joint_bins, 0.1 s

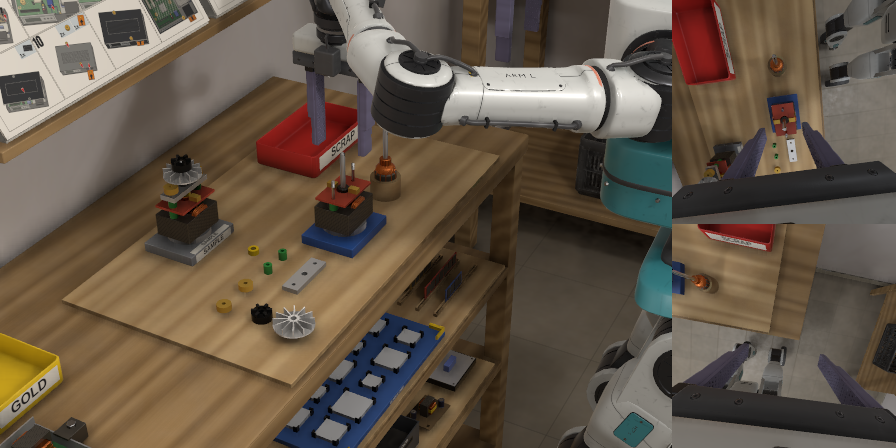R joints 107 43 -83 119 -70 100 -101, 355 -153 205, 0 0 -100, 0 -100 0, 128. L joints 102 45 -89 94 99 -98 -43, 486 233 172, 0 0 -100, -100 4 0, 66. Torso joints 361. Base. Camera -198 1517 955, 40 -74 -54, -89 -46 -3

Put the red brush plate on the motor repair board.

128 128 128 128 128 128 128 255 124 130 127 130 125 132 128 132 128 128 128 128
